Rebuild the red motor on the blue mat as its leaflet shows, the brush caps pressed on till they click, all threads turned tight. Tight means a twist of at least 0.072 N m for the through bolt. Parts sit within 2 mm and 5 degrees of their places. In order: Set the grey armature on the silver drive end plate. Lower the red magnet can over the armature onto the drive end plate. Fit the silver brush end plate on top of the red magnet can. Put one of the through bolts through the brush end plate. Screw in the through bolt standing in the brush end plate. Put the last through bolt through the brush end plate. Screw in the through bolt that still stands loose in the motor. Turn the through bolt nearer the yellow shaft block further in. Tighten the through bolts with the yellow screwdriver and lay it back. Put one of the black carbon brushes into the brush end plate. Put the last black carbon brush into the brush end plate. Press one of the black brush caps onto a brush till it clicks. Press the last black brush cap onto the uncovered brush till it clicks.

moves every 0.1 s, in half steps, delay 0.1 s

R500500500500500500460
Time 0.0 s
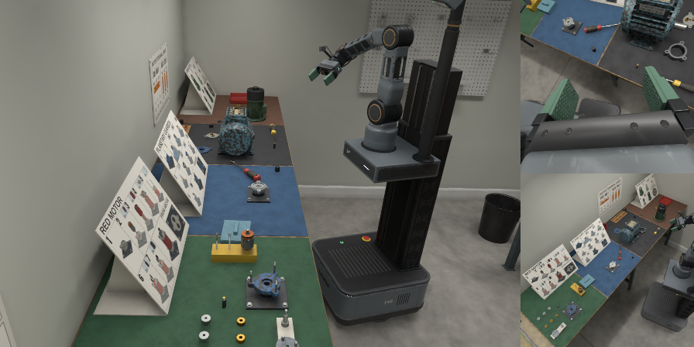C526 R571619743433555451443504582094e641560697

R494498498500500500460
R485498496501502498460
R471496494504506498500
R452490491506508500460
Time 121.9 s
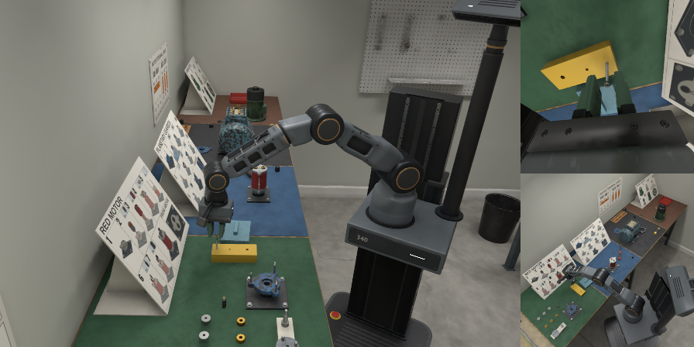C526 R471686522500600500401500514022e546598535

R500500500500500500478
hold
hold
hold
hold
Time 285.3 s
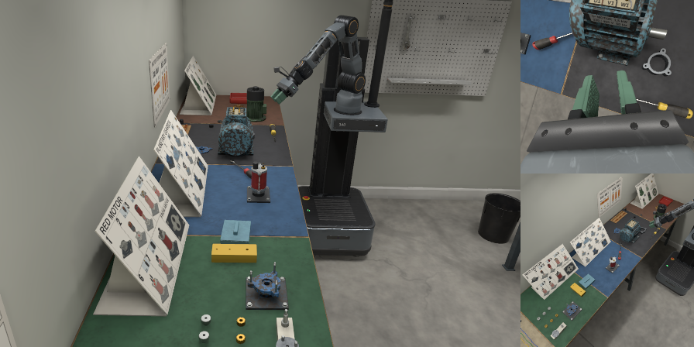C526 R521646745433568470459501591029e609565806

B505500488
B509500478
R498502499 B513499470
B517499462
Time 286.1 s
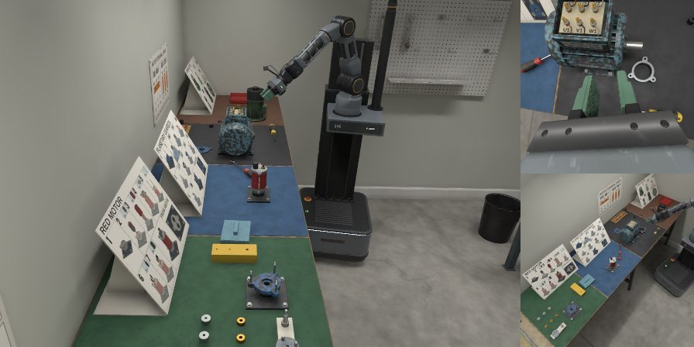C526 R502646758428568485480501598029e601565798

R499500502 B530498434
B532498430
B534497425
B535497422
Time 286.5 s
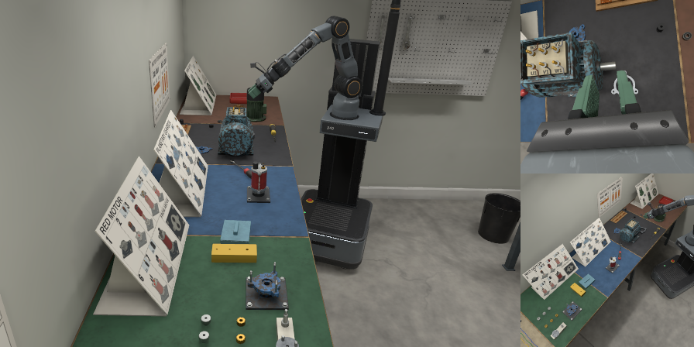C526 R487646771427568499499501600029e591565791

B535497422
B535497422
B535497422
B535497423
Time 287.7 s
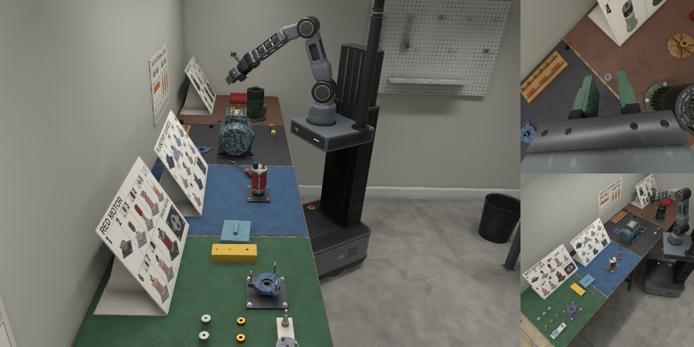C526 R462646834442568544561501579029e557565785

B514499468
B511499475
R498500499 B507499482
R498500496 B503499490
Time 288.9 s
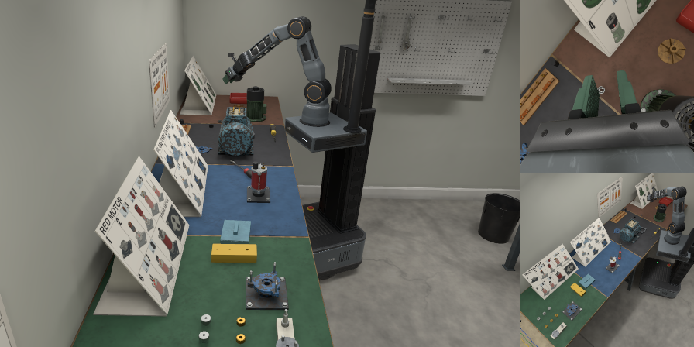C526 R455651840444568547565500576029e544569788

R420556461500486500500
R417558461500486500500
R417560461500486500500
R417558461502488501500
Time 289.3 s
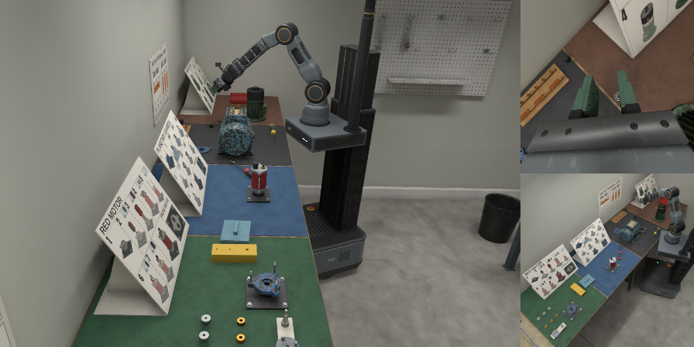C526 R437665832440569541557500582029e529579789

R416558460500488503500
R417558461499488502500
R419558463500490500500
R423554464502490501500
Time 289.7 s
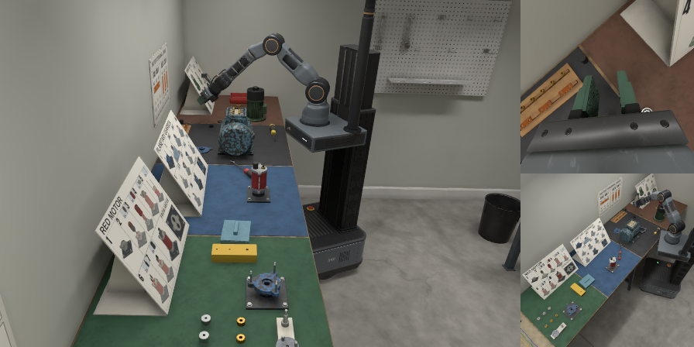C526 R419678823436568536550500587029e514593788

R431548467502492501500
R448532477500494500500
R468518486
R487506494499498502500
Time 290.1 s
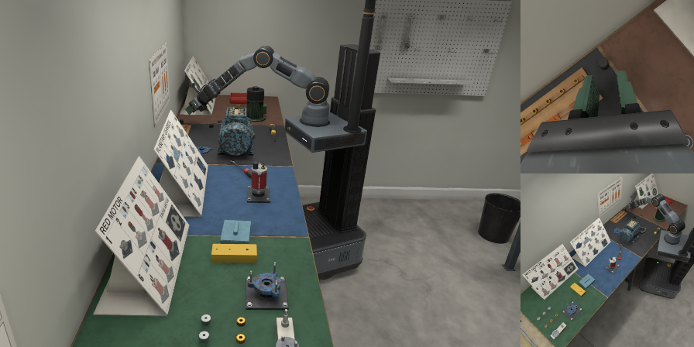C526 R406688817435568533545500589029e507605786

R496502499
hold
hold
R495504503
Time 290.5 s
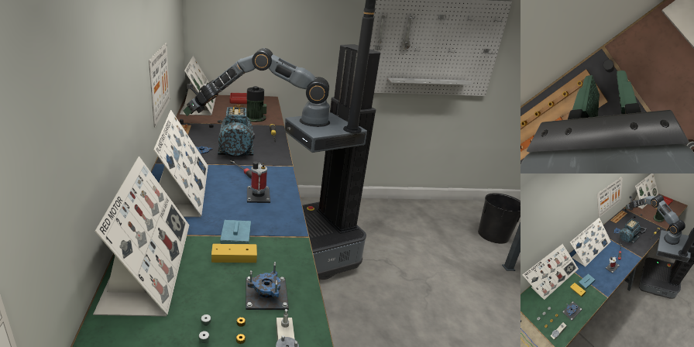C526 R405688817434568532545500589029e507605786

R489512507
R480522512
R471526515502500501500
R466530516
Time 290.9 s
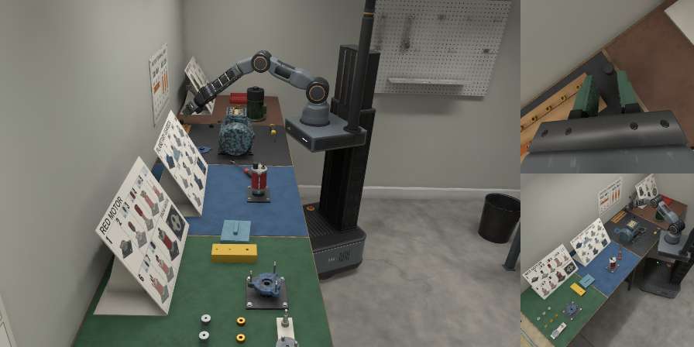C526 R402692819434568533545500589029e504612788

R466532516
R469530515
R473524514
R482516509
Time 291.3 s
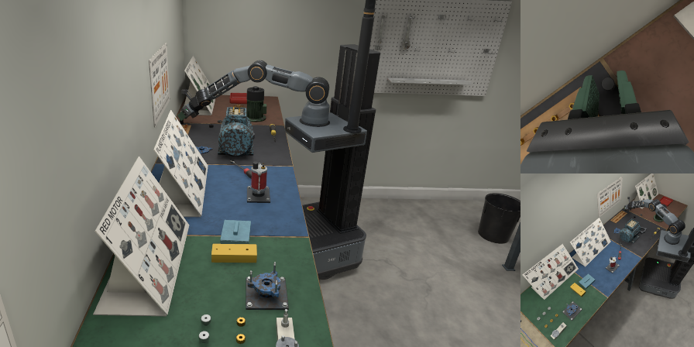C526 R395699822434568533545500590029e501626789

R490510505
R495504503
R497502500
hold
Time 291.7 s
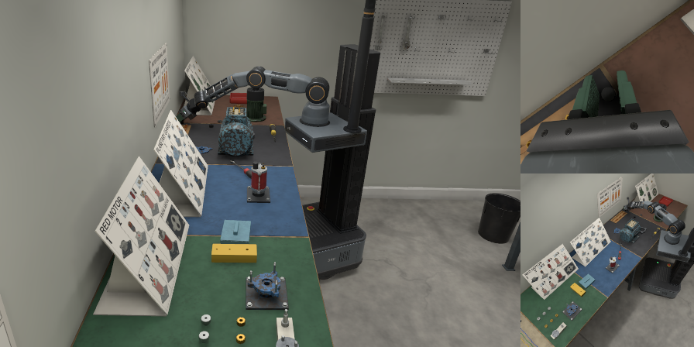C526 R393701823434568533545500590029e500629790

R500500500500500500471
hold
hold
hold
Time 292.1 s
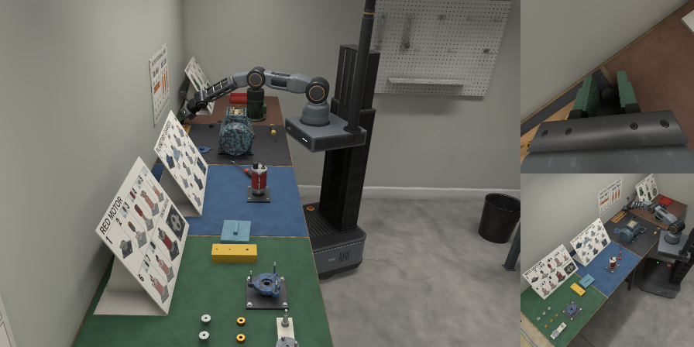C526 R393701823434568533545500590021e500629790

hold
hold
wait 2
R500488500
R501470498
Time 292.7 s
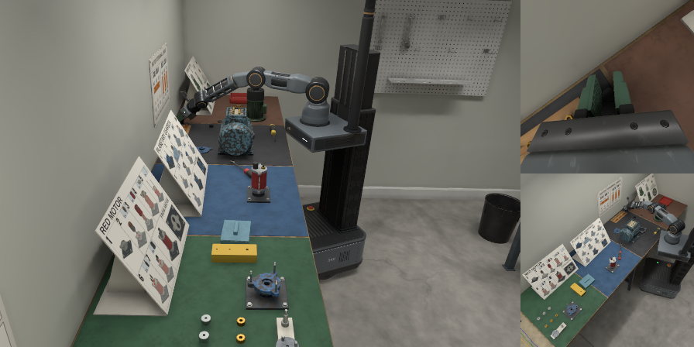C526 R393700823434568533544500590020e500629790

R508446488
R515430473
R528432448500498500500
R541440427500496500500
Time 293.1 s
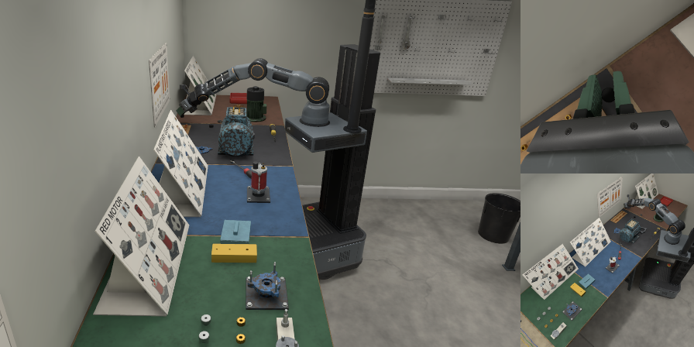C526 R396687817434567532544500590020e503613786

R547444420500496500500
R547446420500496497500
R545446420500496497500
R546444418498494499500
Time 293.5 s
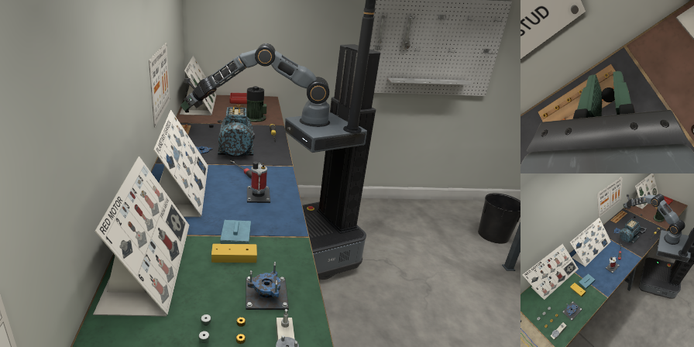C526 R406674799433568530541500591020e512595778

R547446420500494500500
R547448420500494500500
R547452414498494499500
R548456412498492499500
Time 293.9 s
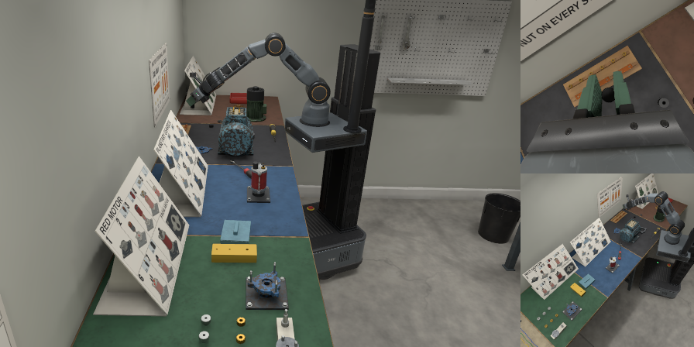C526 R416662781431568527536500593020e523582770

R548460412500490500500
R548464412500490500500
R549468408501490498500
R549474408501488498500
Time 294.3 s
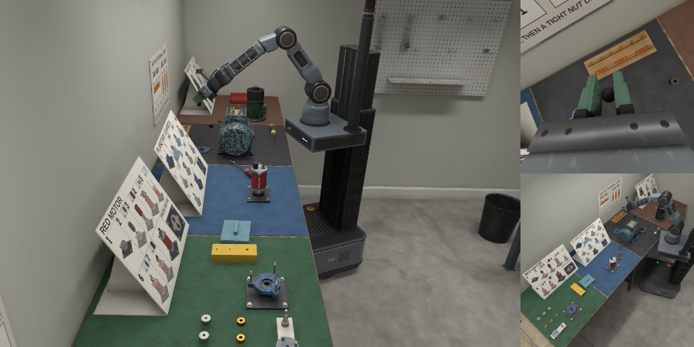C526 R427653761430567522529500596020e533574764

R549478408498488499500
R551482407498488499500
R552486405500486500500
R552490405500484500500
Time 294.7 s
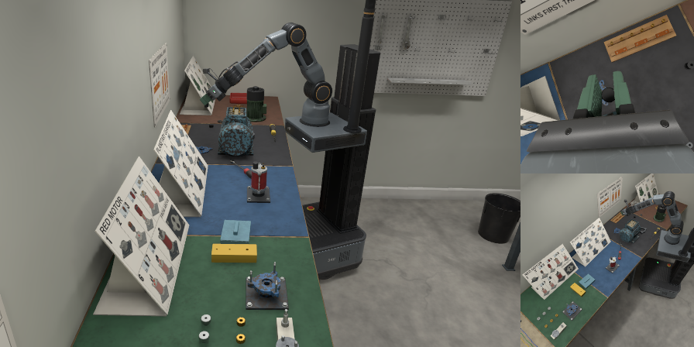C526 R440649737428567514518500598020e542570759

R552496405500484500500
R552498405498484499500
R552500405498486499500
R552500405500484500500
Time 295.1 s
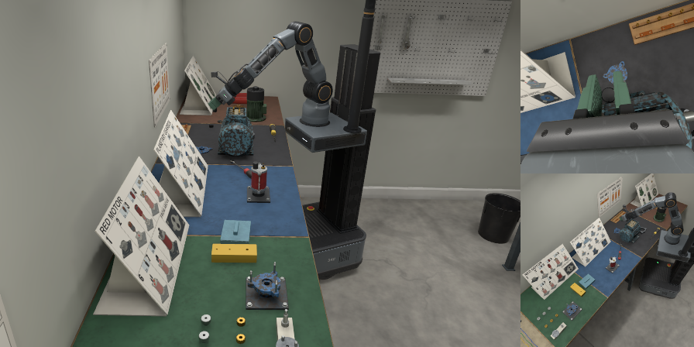C526 R452648716427568505507500600020e547568754

R552502405500484500500
R552502405498484499500
R552502405500484500500
R552502405500484500500
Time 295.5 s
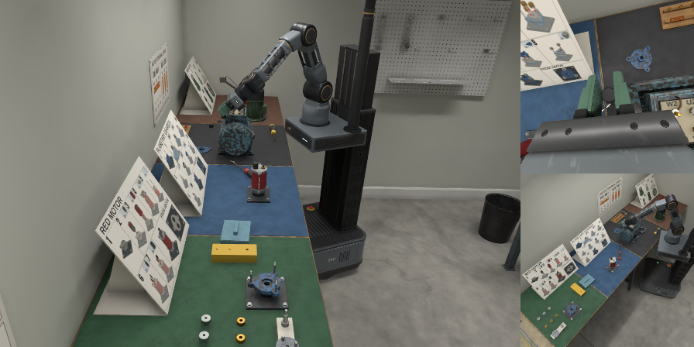C526 R462648697426568497496500600020e551569748

R552504405500484500500
R552504405500484500500
R551506407498484499500
R551508407498486499500
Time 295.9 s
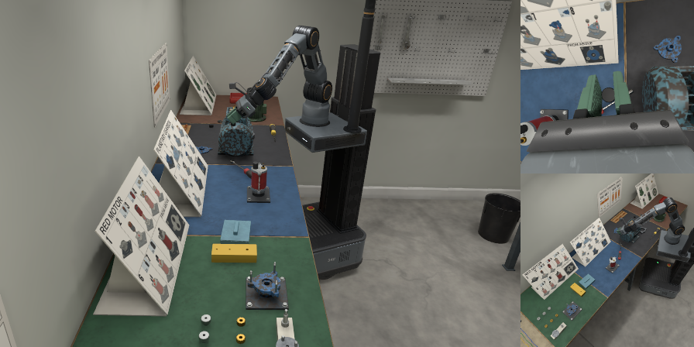C526 R475650673428568488483500599020e553572740

R553508406500486500500
R553508406500486500500
R552510405500488500500
R551510407500488500500
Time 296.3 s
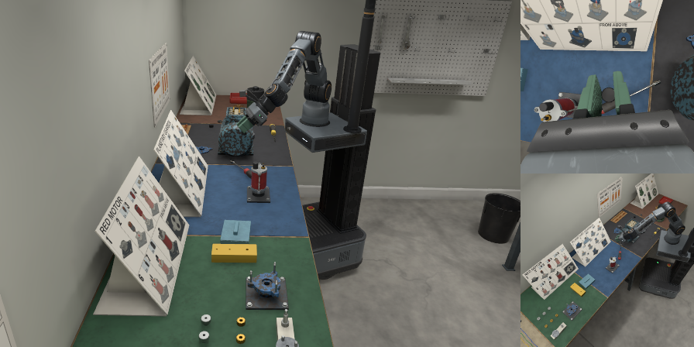C526 R487652651429568481474499596020e555577730

R553510406498488499500
R552510408497488500500
R551512407499490502500
R549514408500492500500
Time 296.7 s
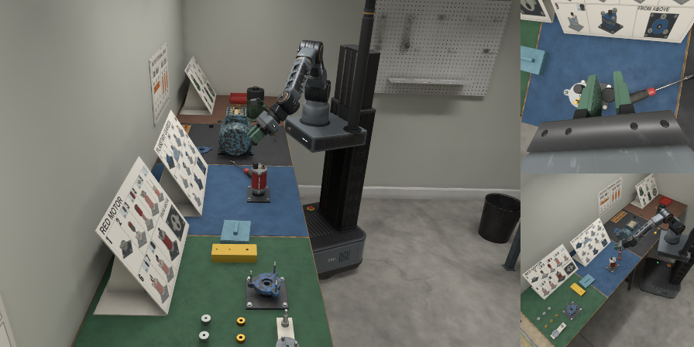C526 R497654633431568476467500594020e558586719

R543524424500492500500
R532536443
R516536469
R505530488
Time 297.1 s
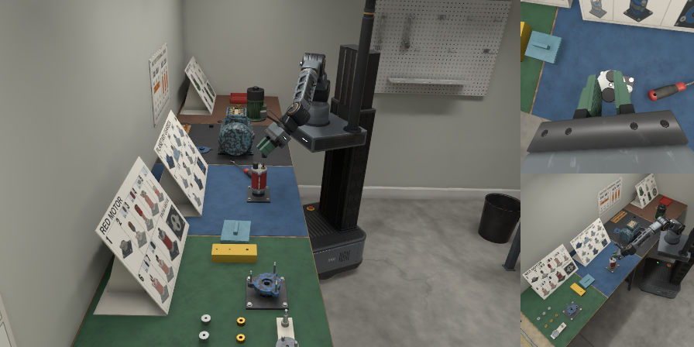C526 R504661620431568474464499593020e560596710

R501516498
hold
hold
hold
R496498499
